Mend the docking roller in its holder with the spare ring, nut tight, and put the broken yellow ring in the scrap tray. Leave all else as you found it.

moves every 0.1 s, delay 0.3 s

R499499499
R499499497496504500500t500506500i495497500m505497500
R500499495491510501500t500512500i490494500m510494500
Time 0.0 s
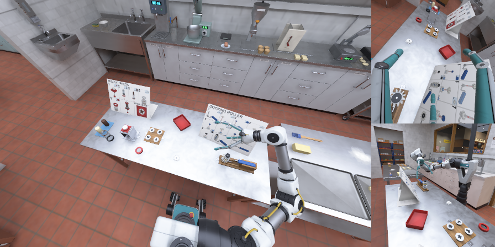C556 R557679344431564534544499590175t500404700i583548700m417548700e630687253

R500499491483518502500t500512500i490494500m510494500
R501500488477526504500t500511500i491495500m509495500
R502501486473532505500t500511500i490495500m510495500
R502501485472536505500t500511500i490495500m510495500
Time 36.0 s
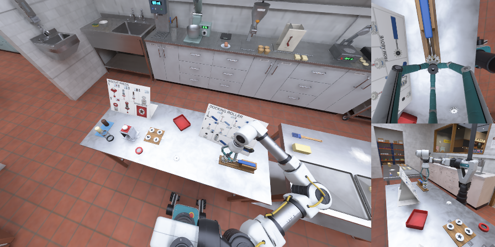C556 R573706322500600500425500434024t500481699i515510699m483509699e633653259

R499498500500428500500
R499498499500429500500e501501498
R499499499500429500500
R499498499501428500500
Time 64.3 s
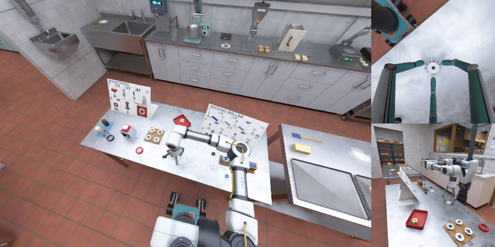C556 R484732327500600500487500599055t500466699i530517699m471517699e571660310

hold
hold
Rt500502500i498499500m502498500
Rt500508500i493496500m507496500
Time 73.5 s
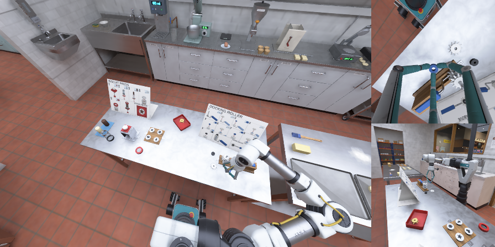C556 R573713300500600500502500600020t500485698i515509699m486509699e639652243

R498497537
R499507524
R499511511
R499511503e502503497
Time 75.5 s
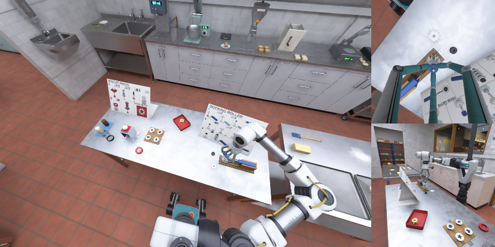C556 R573711322500600500502500600020t500484699i515509699m486509699e634651258

Ri488492496
hold
hold
hold
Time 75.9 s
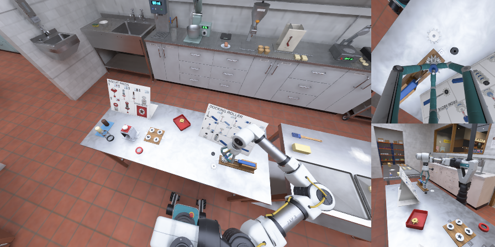C556 R573714322500600500502500600020t500484699i515509699m486509699e634652258

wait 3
Rt500504499i493496498m507496498
R498498499500501500500t500499500i500500501m500500501
Ri501500500m499500500
Rt500498500i501501500m499501500
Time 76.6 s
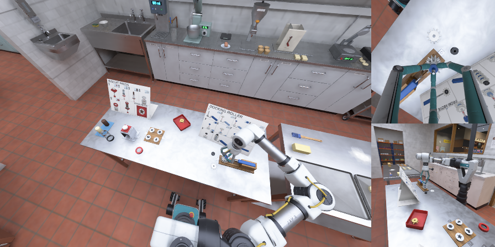C556 R573714322500600500502500600020t500484699i515509699m486509699e634652258

R499498499500501500500t500498500i502501499m499501499
R499496499t500497500i502501500m498501500
R499488499t500492500i507504500m491505499
R498478499t500486500i512507500m487507500
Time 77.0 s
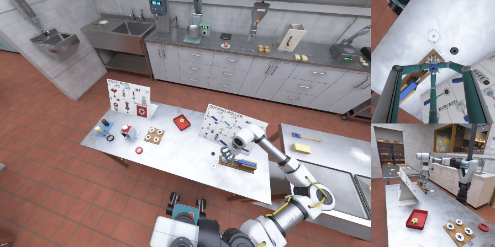C556 R573714322500600500503500600024t500483699i517510699m484510700e634652258

R496467498500503500500t500482500i515509500m484508500
R491461496500506500500t500482500i516509500m485508500
R479466489500512499500t500487500i511507500m488506500
R467477483500517499500m493504500e493486511
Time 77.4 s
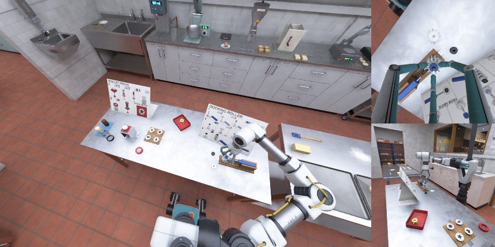C556 R573711322500600500503500600041t500474699i524513699m476514699e633651258

R462497480500520500500
R464514481500521500500
R470529484499522500500
R476537487499522500500
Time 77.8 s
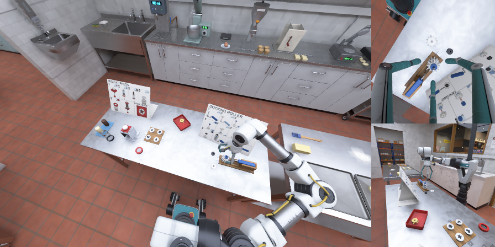C556 R567699319500600501515499599078t500455699i539523699m461522699e631646261

R481542490500522501500
R486546492500521501500
R490548494500520501500e502519499
R493547496500517500500
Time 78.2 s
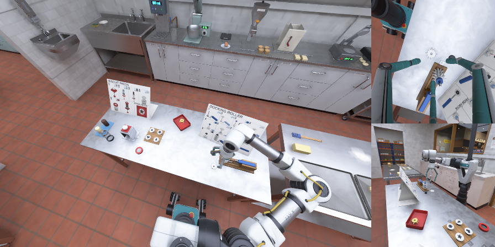C556 R557707313501600500540500591079t500454699i540523699m460523699e629647265

R496539498501513500500
R497529498501508500500
R499516499
R499507499500502500500
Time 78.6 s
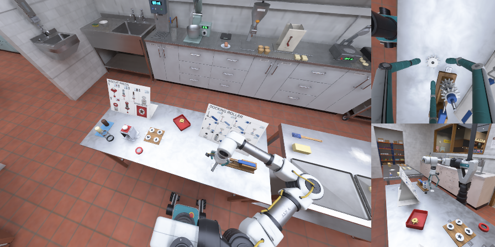C556 R553724311500600500561500579079t500454699i540523699m460523699e629653267

hold
hold
hold
R499504500500499500500t500505500i495497500m505497500
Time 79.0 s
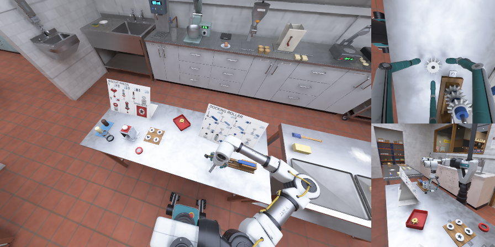C556 R552731311500600500567500574079t500454699i540523699m460523699e629657267

R499508500t500511500i491494500m510495500
R499508500t500512500i490494500m510494500
Rt500511500i490494500m510494500
Rt500511500i490494500m510494500
Rt500511500i490494500m510494500
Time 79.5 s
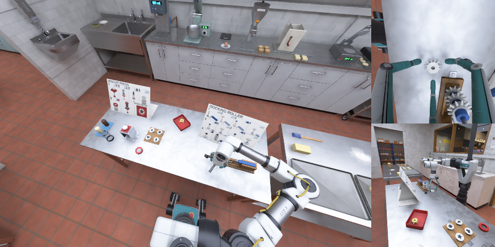C556 R553733311500600500567500575069t500459699i535521699m464520699e629658267

Rt500501500i498499499m503499499
Rt500505499i492496498m508495498
Rt500510497i487492496m514492496
R499497499t500512497i486492496m514492496
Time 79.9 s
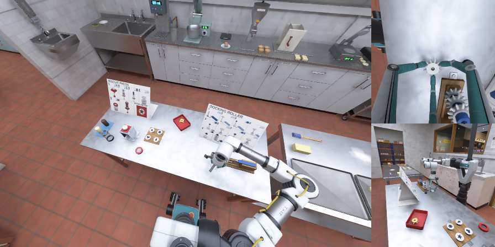C556 R553734311500600500567500575039t500475699i523513699m477513700e629658267

R499488499
R499476500500499500500t500509498i487493496m513493496
R502460501500497500500
R507448503500495500500
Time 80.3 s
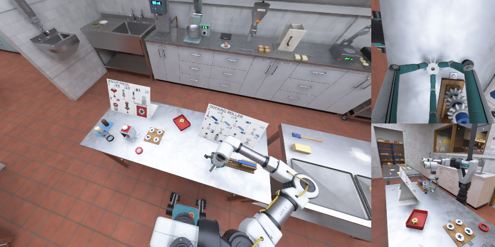C556 R553734311500600500567500575031t500478698i519511698m481511699e629658267

R514440507500493500500e504474490
R521439511500493500500
R531445516500492499500
R538455520500493499500
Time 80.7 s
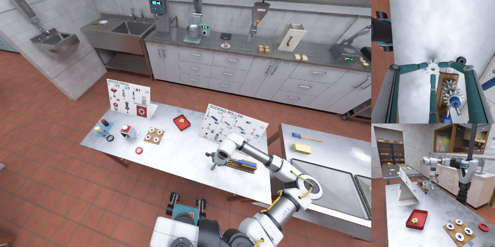C556 R554723312500600500564500577031t500478698i519511698m481511699e629654266

R539473520500494499500
R534491517500496500500
R522504511i487494496
R510510505500499499500
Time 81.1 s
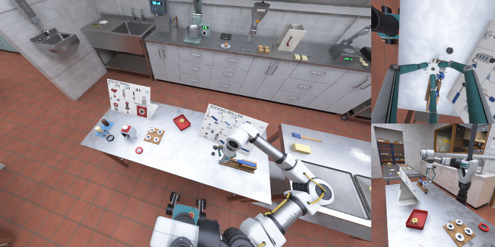C556 R564704317500600500557500582031t500478698i519511698m481511699e631646262

R502512501500499499500
R499511500
R499508499
hold
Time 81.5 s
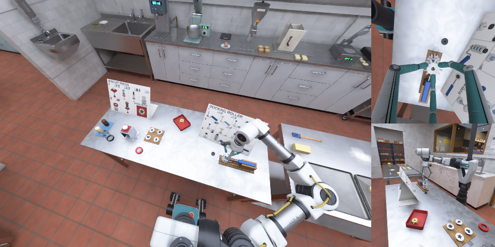C556 R573703322499600500554500584031t500478698i519511698m481511699e633647259

hold
hold
R498502499
R498506500
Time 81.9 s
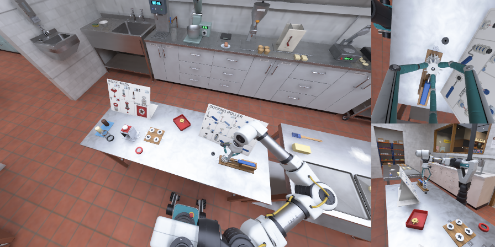C556 R573707322500600500554500584031t500478698i519511698m481511699e633649259

R498509500
R499509500
R499506499
hold
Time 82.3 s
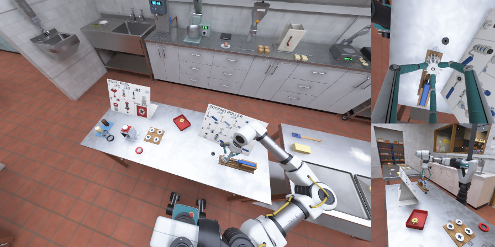C556 R573708322500600500554500584031t500478698i519511698m481511699e633649259

Ri486495496
hold
hold
R498499499500499500500t500504499i493497498m507497498
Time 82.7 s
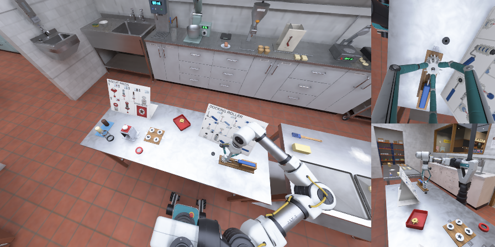C556 R573710322500600500554500584031t500478698i519511698m481511699e633650259

R498499499500498500500t500499500i500499500m501500500
Ri501500500m499500500
Rt500498500i502501500m498501500
R499498500t500498500i502501500m498501500
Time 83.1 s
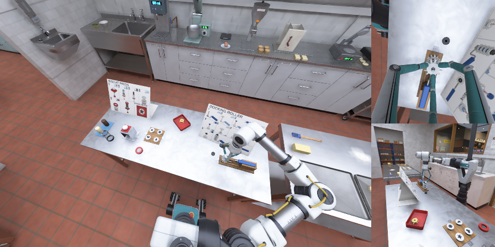C556 R573710322500600500553500585031t500479698i519512698m481511699e633650259

R499496500t500497500i503501500m497501500
R499488499t500490501i509505501m491505501
R497480500500499500500t500485501i513507501m486508501
R485477508500496500500t500483501i515508501m485509501e493488512
R472482518500493500500
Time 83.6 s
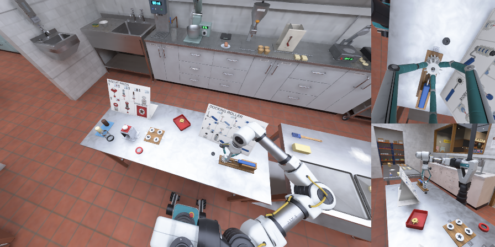C556 R573710322500600500552500585037t500475698i521513698m478512699e633650259

R462499525500489499500i505503500m496503500
R460519527500487499500
R465538523501485500500
R473549517501485500500
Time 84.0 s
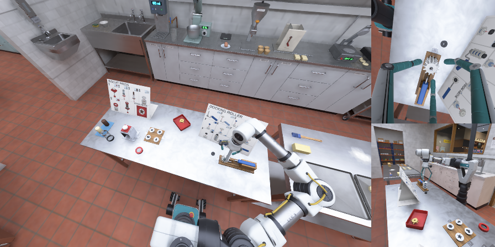C556 R569704325500600500549500587073t500457699i537521700m463521700e630647263

R482552511501486501500
R489550506501488500500
R494541503501492500500
R497530501501495500500
